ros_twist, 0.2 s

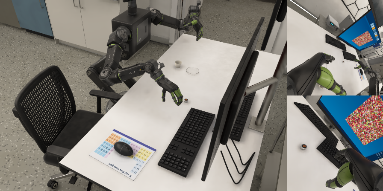R 550 -483 90, 20 -18 -96, 98 4 19, 78, tips 15 0 125, 21 93 125, 4 93 126, -12 94 122, -27 92 108. L 444 51 248, -18 -96 -22, -93 9 37, 96, tips 15 12 123, 21 -106 124, 4 -106 125, -13 -107 122, -28 -104 102. Camera 925 -1484 994, -37 68 -63, 88 48 0

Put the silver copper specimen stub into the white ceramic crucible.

right_twist: {linear: {x: 0.037, y: 0.146, z: 0.002}, angular: {x: -0.26, y: 0.14, z: 0.64}}
right_gripper: {position: 0.079}
right_thumb: {thumb_x: 0.000, thumb_y: 0.000, thumb_z: 0.000}
right_index: {index_x: 0.000, index_y: 0.000, index_z: 0.000}
right_middle: {middle_x: 0.000, middle_y: 0.000, middle_z: 0.000}
right_ring: {ring_x: 0.000, ring_y: 0.000, ring_z: 0.000}
right_little: {little_x: 0.000, little_y: 0.000, little_z: 0.000}
left_twist: {linear: {x: 0.000, y: 0.000, z: 0.000}, angular: {x: 0.00, y: 0.00, z: 0.00}}
left_gripper: {position: 0.096}
left_thumb: {thumb_x: 0.000, thumb_y: 0.000, thumb_z: 0.000}
left_index: {index_x: 0.000, index_y: 0.000, index_z: 0.000}
left_middle: {middle_x: 0.000, middle_y: 0.000, middle_z: 0.000}
left_ring: {ring_x: 0.000, ring_y: 0.000, ring_z: 0.000}
left_little: {little_x: 0.000, little_y: 0.000, little_z: 0.000}
